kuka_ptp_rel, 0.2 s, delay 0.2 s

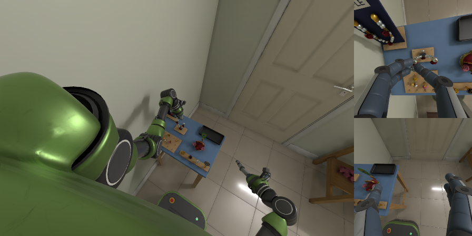R joints 16 -23 120 58 -78 44, 466 -189 275, 76 11 -64, 14 -99 0, 126, tips 0 -75 146, 12 74 147, -12 74 147. L joints 20 20 71 32 -101 57, 593 351 177, 21 10 -97, -21 -97 -14, 3, tips 0 10 146, 12 -8 146, -12 -12 147. Torso joints 810. Base. Head 32 56. Camera 94 39 1024, 47 30 -83, 54 -84 0

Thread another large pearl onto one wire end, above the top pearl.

R: PTP_REL {A1 -0.05, A2 0.04, A3 -0.04, A4 -0.03, A5 0.03, A6 0.04}
L: PTP_REL {A1 -0.02, A2 0.07, A3 -0.22, A4 -0.01, A5 0.12, A6 -0.06}
L: GRIP(0.0)
